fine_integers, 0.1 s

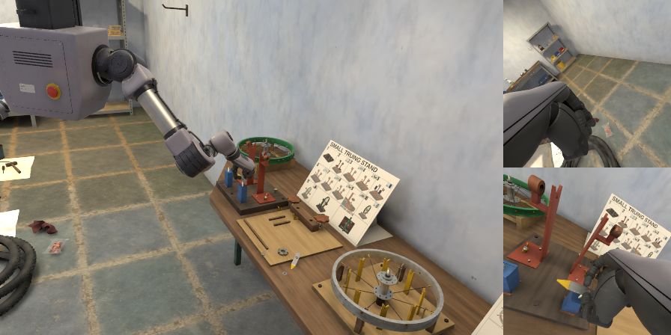R 354 -541 135, 9 7 -99, 47 -88 -2, 3, tips 15 32 109, 22 57 110, 5 45 63, -12 43 56, -28 41 51. L 439 419 282, 0 0 -100, -93 -37 0, 0, tips 21 -44 81, 20 -47 125, 5 -44 74, -11 -40 66, -27 -38 60. Base. Camera -1061 -834 871, 89 16 -42, 21 -98 6
35374,-54141,13462,-30015,-7483,-1614,346,1503,3229,10886,2174,5690,11022,500,4459,6324,-1180,4315,5589,-2784,4065,5126,43949,41936,28188,-26019,17603,-71,0,2084,-4389,8059,2041,-4728,12458,500,-4386,7411,-1128,-3987,6612,-2706,-3773,6000,0,0,0

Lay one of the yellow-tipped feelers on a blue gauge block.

35391,-54039,13061,-29976,-7500,-1568,0,1859,4532,10276,2076,4499,10293,500,4455,6381,-1169,4319,5582,-2763,4073,5120,43977,41984,28225,-26011,17594,-64,0,2081,-4398,8065,2014,-4789,12505,500,-4339,7454,-1112,-3990,6603,-2681,-3703,6038,11,-10,-1
